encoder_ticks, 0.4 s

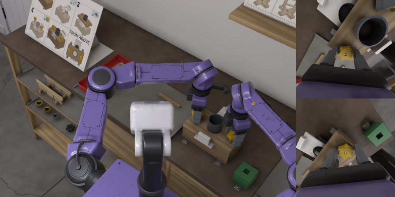R joints 114 13 72 77 84 102 70, 533 -15 97, 0 0 -100, -69 -73 0, 54. L joints 113 33 74 86 75 107 -51, 547 139 98, 0 0 -100, -92 -40 1, 54. Torso joints 598. Base. Camera -339 -262 1199, 56 39 -73, 58 -81 1
3350,2201,2868,2925,3005,3211,2845,54,3331,2421,2891,3025,2905,3268,1473,54,598,0,0,2048

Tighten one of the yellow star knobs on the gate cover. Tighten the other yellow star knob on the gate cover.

3360,2199,2855,2927,3020,3201,2123,54,3306,2426,2926,3027,2864,3294,2194,54,598,0,0,2048
